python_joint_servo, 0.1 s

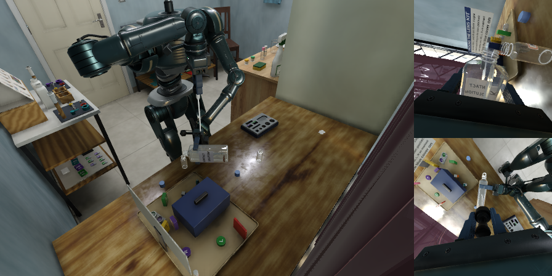R joints 113 53 -90 116 -69 101 -173, 377 -209 406, -1 -1 -100, -84 54 0, 31. L joints 49 -7 -124 70 -63 -56 -140, 364 -236 92, 59 -81 0, 3 2 -100, 75. Torso joints 453. Base. Camera 854 -678 744, -53 55 -65, 75 66 -5
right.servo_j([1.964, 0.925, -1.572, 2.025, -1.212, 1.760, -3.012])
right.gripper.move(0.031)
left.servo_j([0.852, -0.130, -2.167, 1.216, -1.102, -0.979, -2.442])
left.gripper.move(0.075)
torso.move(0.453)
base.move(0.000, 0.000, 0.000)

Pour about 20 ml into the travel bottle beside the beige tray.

right.gripper.move(0.026)
left.servo_j([0.853, -0.131, -2.169, 1.216, -1.105, -0.983, -2.451])
left.gripper.move(0.070)
